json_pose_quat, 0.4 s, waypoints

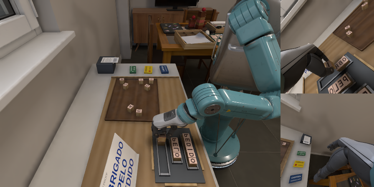R 477 74 448, 0 0 -100, 100 0 0, 96, tips 15 -12 123, 21 106 124, 4 106 125. L 192 605 88, 0 0 -100, -89 -47 0, 11, tips 15 -28 124, 15 -64 125, 7 -44 63. Base. Camera 83 921 555, 42 -65 -64, -84 -54 -1
{"right": {"position": [0.477, 0.074, 0.448], "rotation": [0.002, -0.708, -0.707, -0.002], "gripper": 0.096, "thumb": [0.015, -0.012, 0.123], "index": [0.021, 0.106, 0.124], "middle": [0.004, 0.106, 0.125]}, "left": {"position": [0.192, 0.605, 0.088], "rotation": [0.002, 0.856, -0.517, 0.001], "gripper": 0.011, "thumb": [0.015, -0.028, 0.124], "index": [0.015, -0.064, 0.125], "middle": [0.007, -0.044, 0.063]}, "base": [0.000, 0.000, 0.000]}

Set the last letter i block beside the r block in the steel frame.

{"left": {"position": [0.184, 0.616, 0.079], "rotation": [0.000, 0.874, -0.486, -0.003], "gripper": 0.000, "thumb": [0.016, -0.037, 0.122], "index": [0.016, -0.056, 0.123], "middle": [0.007, -0.045, 0.063]}}
